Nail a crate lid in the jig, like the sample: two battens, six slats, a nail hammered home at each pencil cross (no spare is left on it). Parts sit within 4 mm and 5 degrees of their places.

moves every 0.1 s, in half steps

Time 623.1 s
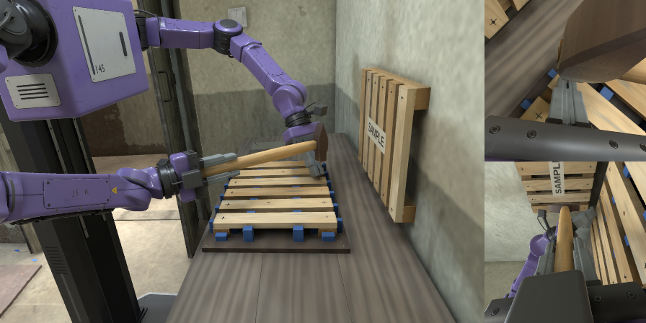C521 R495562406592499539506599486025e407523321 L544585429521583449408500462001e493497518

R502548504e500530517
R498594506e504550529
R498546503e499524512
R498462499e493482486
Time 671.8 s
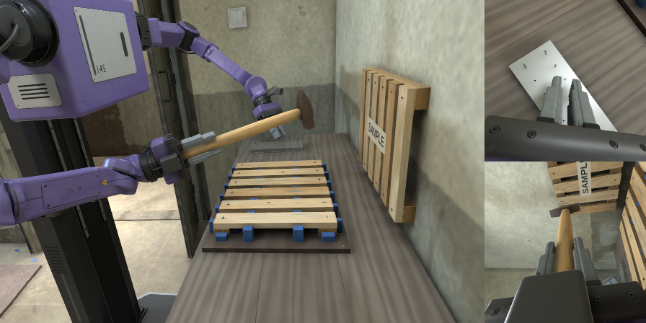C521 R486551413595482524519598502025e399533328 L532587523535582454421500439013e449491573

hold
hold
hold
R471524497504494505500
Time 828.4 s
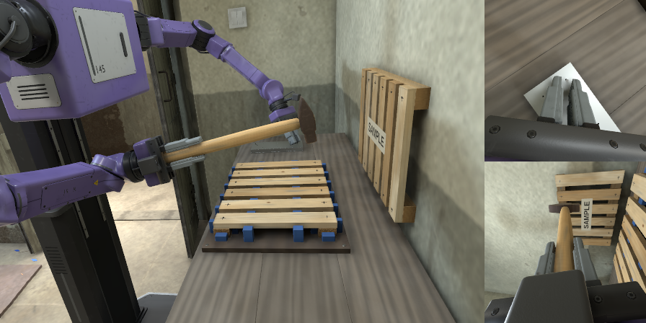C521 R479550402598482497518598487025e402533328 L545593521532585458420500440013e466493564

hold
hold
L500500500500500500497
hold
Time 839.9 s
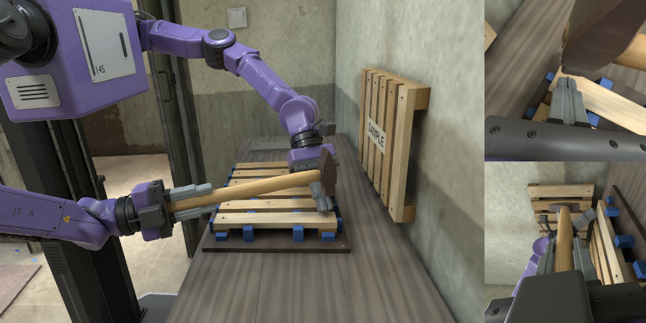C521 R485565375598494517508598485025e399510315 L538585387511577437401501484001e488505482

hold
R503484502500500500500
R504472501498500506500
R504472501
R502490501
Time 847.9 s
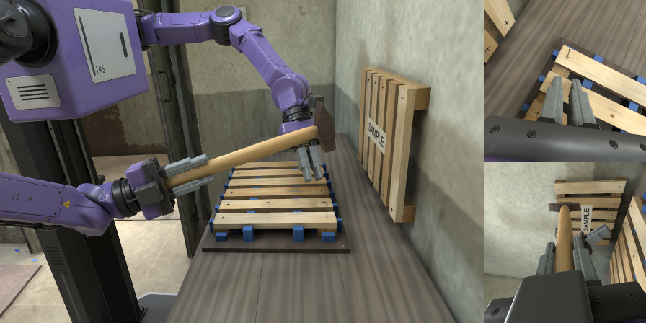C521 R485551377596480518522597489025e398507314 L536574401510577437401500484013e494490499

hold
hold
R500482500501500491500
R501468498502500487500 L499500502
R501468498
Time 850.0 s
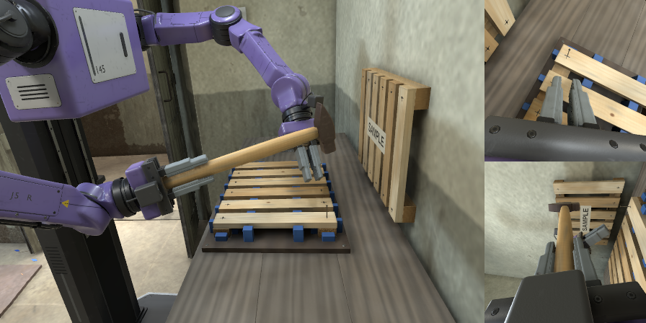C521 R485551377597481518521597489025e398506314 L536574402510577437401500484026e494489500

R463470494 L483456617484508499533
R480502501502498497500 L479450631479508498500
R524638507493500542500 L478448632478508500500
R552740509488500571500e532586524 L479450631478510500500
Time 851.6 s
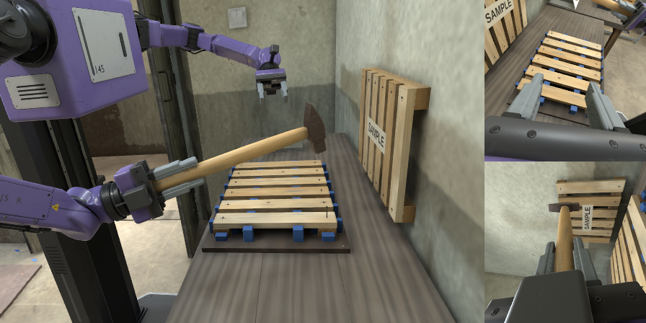C521 R481554376597482518520597490025e398506314 L523543484498544410400499502059e455492570

R522614503495500533500e508540510 L489466591484506499500
R467400492506498463500 L496478553
R440318488509498444500
R463368494507500461500
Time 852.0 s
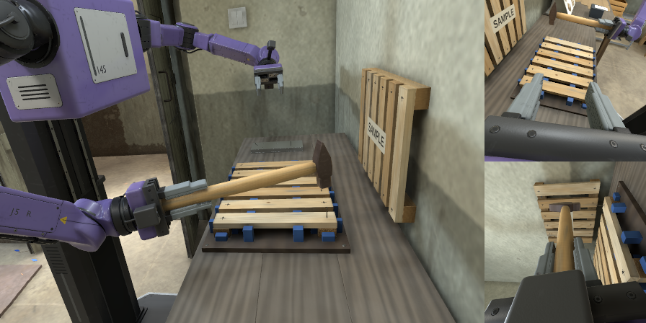C521 R482558375597485518517598490025e397507314 L522539495496538407400500504059e449491573

R523578509498500525500
R567722519489500570500e536584525
R536610508495500533500e513540509
R471400492505500465500e480460486
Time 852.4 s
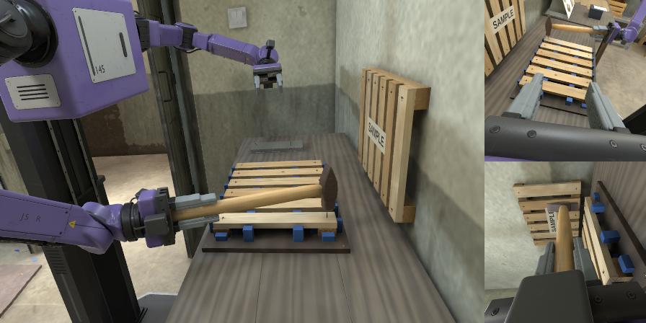C521 R487572377598499518503599488026e401514317 L522539495496537407400500504059e449491573

R436318488508500445500
R457364495506498456500
R519576511498500518500
R568722517490500568500e535588526
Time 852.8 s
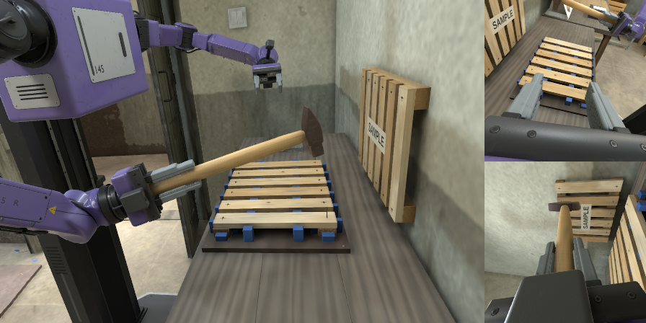C521 R480555376597482518520597490025e397506314 L521539495496537407400500505059e449491573

R537610506496500531500e512544511
R471398492506498463500
R434318487511498445500
R456362494508500457500
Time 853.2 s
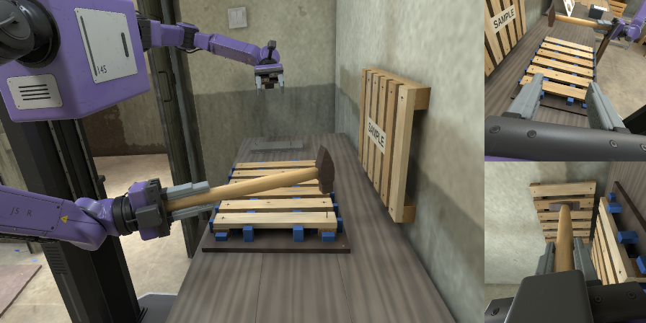C521 R482559375598488518514598490025e397506314 L523539495496537407400500505059e450491573

R519574511498500518500
R567722519488500567500e537590528
R539610507495500533500e514544512
R471400492506500463500e483464489
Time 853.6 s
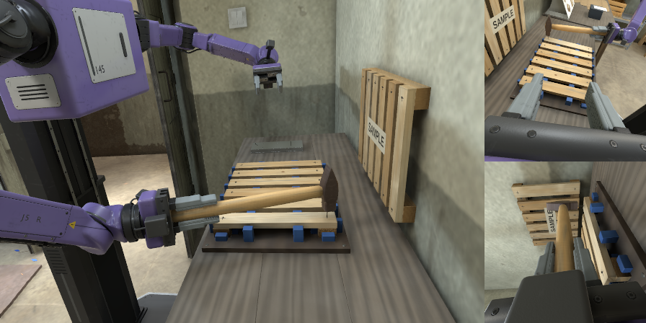C521 R487573377598499518503599488026e400514317 L522539495496537407400500504059e449491573

R434318487509500444500e466420475
R456364494506498456500e478446483
R518574510498498518500e510536510
R568722517490500568500e535588526
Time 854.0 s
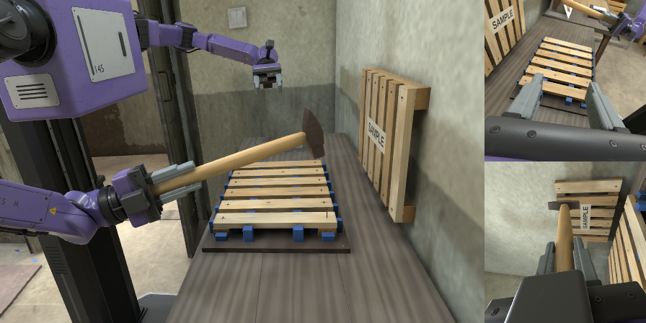C521 R480555376597482518520598490025e397506314 L521539495496537407400500505059e450491573

R539616507495500535500e515546513
R476410496505500467500
R439330490509498448500
R451350493
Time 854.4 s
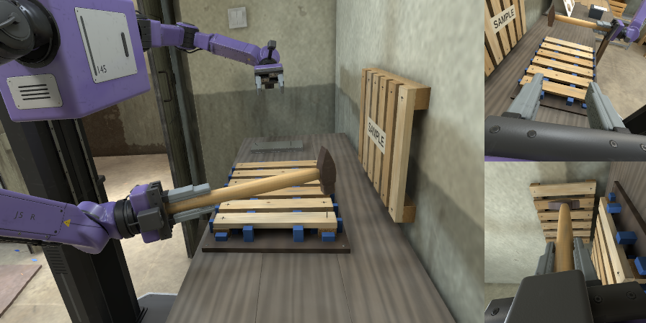C521 R483560376597486518516598490025e398509315 L523539495496537407400500505059e450491573

R474430499
hold
L503502499
hold
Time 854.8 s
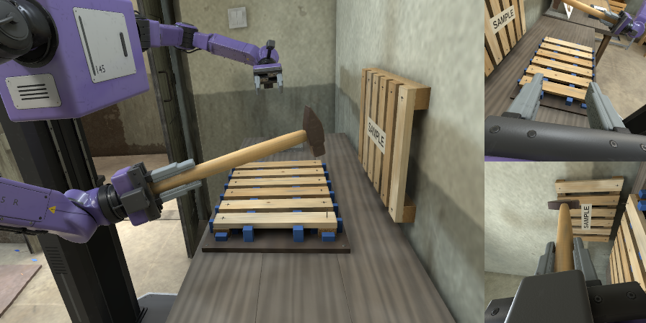C521 R480552375596479518522597491025e396504314 L522539495496537407400500504059e449491573

hold
R497494501500500493500
hold
hold
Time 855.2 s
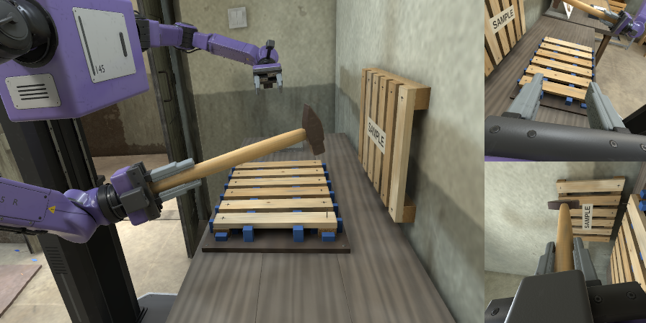C521 R479552375596479518523597491025e396504314 L522539495496537407400500504059e449491573

R498490503501500491500
R502508508498498496500
R538634519491498538500
R566736523486498573500e536594529
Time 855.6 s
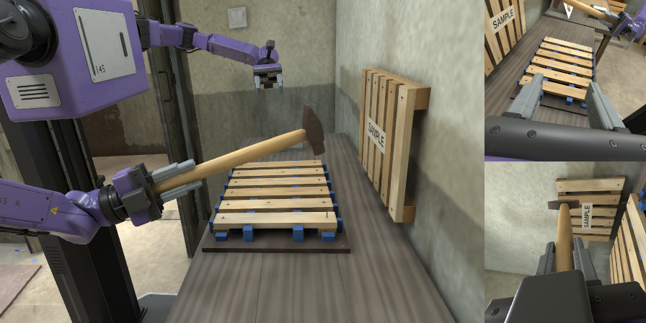C521 R480555376596482519521597490025e397506314 L522539495496537407400500505059e449491573

R532612510495500533500e512544511
R468400493506500463500e482464488
R437320486509500444500e469422474
R458366493506498456500e480448484
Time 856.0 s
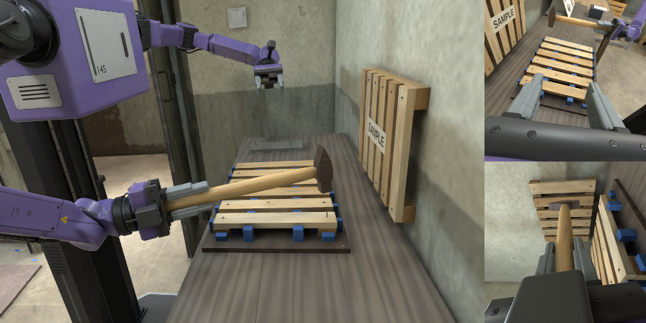C521 R482559376597487519515598489025e397507314 L522539495496537407400500505059e449491573

R519578511496500519500e510538510
R565724518489500570500e534588528
R536612508496502531500e517546511
R472400491506500463500e486464488
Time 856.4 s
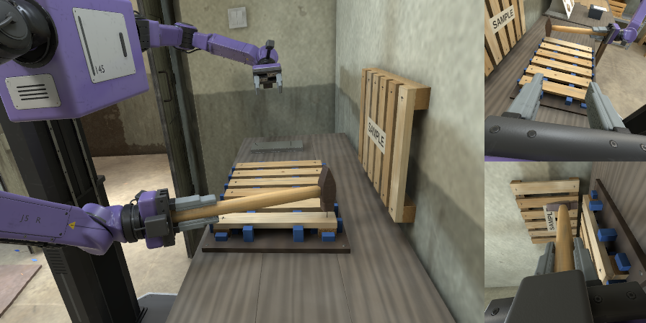C521 R487573378598499519503599486026e400515317 L522539495496537407400500504059e449491573

R437320486511500445500e469422474
R458364493509498455500e478448483
R519576511498500518500
R567722519490500568500
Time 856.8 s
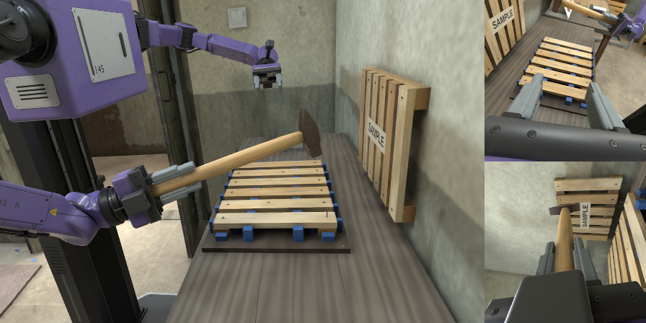C521 R480556377596482519520597490025e397507314 L521539495496537407400500505059e449491573

R537610506495500533500
R471398492506500463500
R436318483509500444500
R456364494507500454500
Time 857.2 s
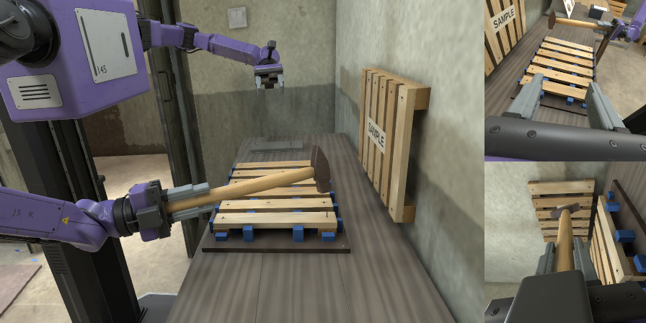C521 R482560376597487519515598488025e398507314 L523539495496537407400500505059e449491573

R518576510498500518500e508538510
R567722519489500570500e530586527
R537610506496500534500e511542512
R471400492508500464500e483464489
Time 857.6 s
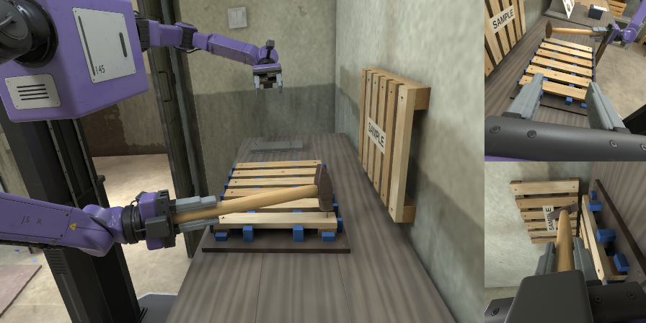C521 R487574378598500520503599487026e400515317 L522539495496537407400500504059e449491573

R436318483511502442500e469424474
R457364492507502454500e481452485
R519576511498500518500e512540511
R567722519490500568500e534588528
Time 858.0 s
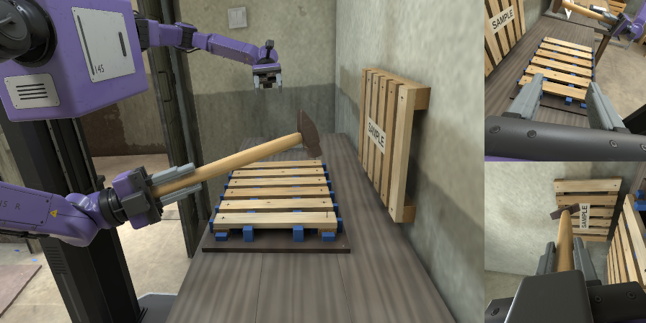C521 R480556376597482519520597489025e397507315 L521539495496537407400500505059e449491573

R539616510496500534500e515544510
R475410495506498466500e486468488
R441330484509502448500e469426474
R452346492509500448500
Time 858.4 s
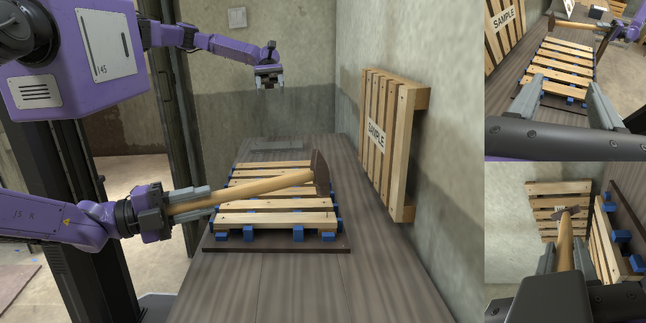C521 R482561376598489519513598488025e397508315 L523539495496537407400500505059e449491573

hold
R494474501
hold
hold
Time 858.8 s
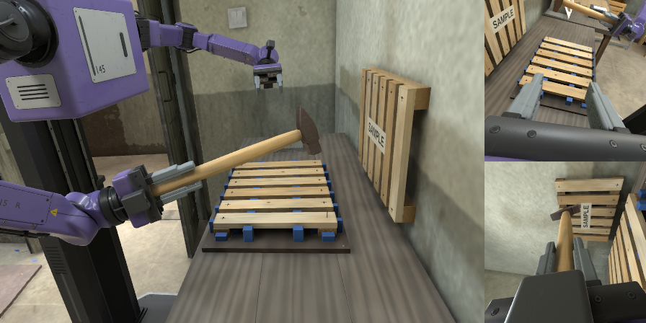C521 R479553376596479519523597490025e396506314 L522539495496537407400500504059e449491573

hold
hold
hold
R476514503509502504500
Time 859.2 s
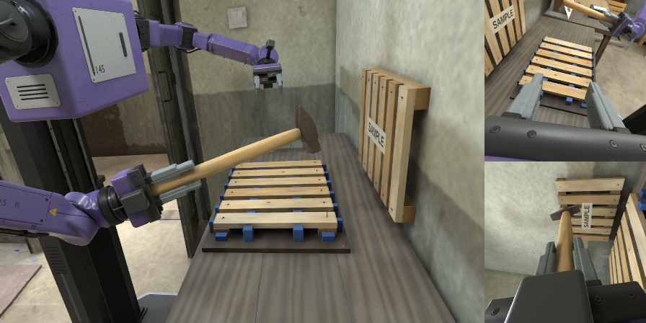C521 R479553376596478519524597490025e396506314 L522539495496537407400500504059e449491573

R452532506520502514500
R430546510527502521500
R422550512530502523500
R421552514530502523500
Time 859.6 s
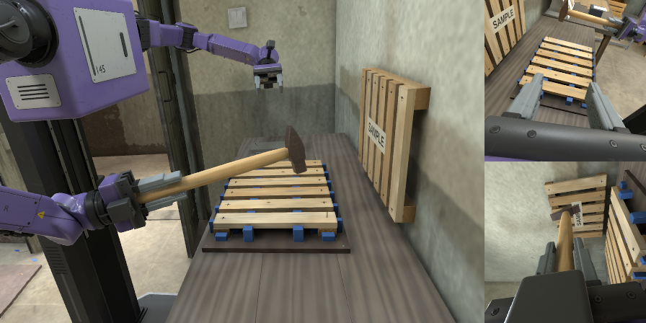C521 R470559377598487515513599501025e395506314 L522539495496537407400500505059e449491573

R426556513530502523500
R440570510524500519500
R459580506517500511500
R478570504
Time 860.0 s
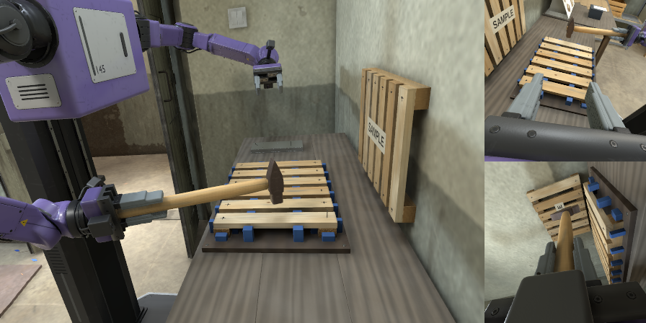C521 R460570379599499514499599514025e393509315 L522539495496537407400500505059e449491573

R489548502
hold
R499508502500500500510
R500500500500500500505
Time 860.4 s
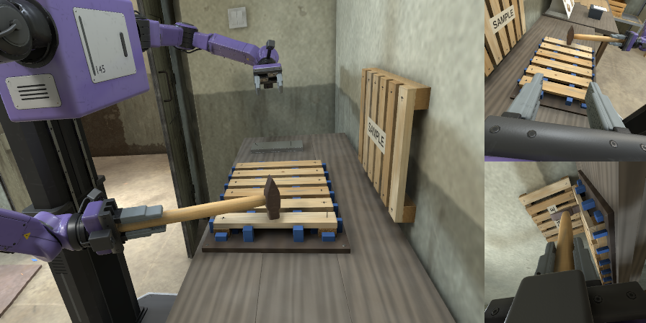C521 R459576379599500513498599516026e394513317 L522539495496537407400500504059e449491573

hold
hold
R503500499498500499500
R505500503488498497500
R508500506476498496500
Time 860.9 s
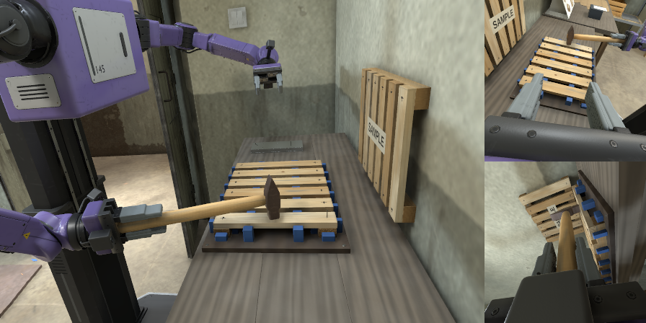C521 R459576379599500514498599515030e394513317 L522539495496537407400500504059e449491573

R513498506467498495500e496504502
R514498507464498492500
R514498507463496494500
R513500506464496492500
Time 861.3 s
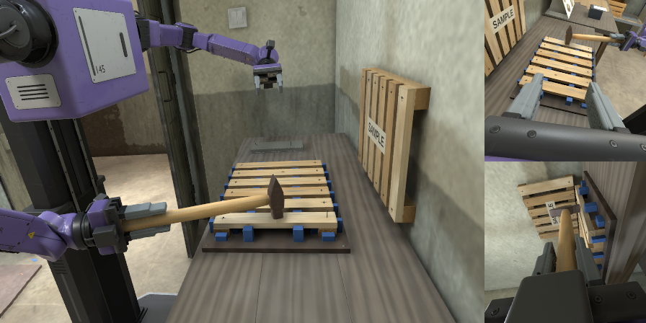C521 R461576380599499515501600496030e393514317 L522539495496537407400500505059e449491573

R509500504473498496500
R505500503
hold
hold
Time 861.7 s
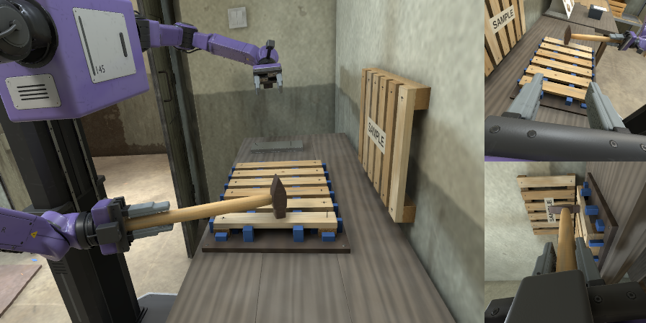C521 R462576381599499516503599485030e394514317 L522539495496537407400500504059e449491573

hold
R500500500500500500470
hold
hold
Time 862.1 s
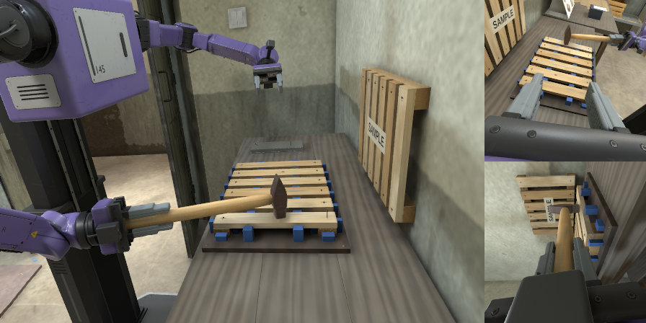C521 R462576381599500516503599485025e394514317 L522539495496537407400500504059e449491573

hold
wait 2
R501492498
R501462498
R501434498
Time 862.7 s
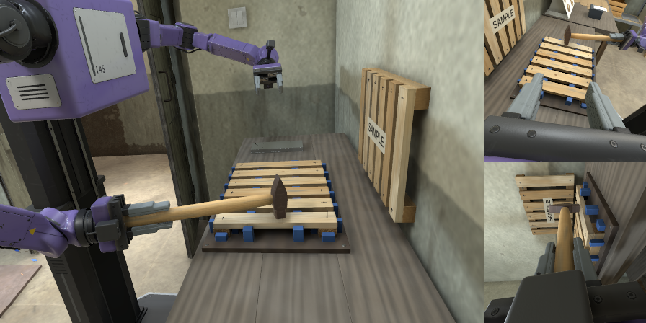C521 R462574380599502516500599484025e394513317 L522539495496537407400500504059e449491573

R502432501
R501450503
hold
hold
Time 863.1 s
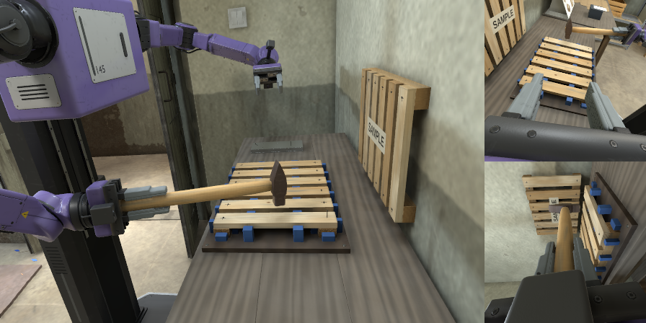C521 R462567381599502516500599484025e393506315 L522539495496537407400500504059e449491573

hold
hold
hold
R532466488504498481500
R565436476510498468500
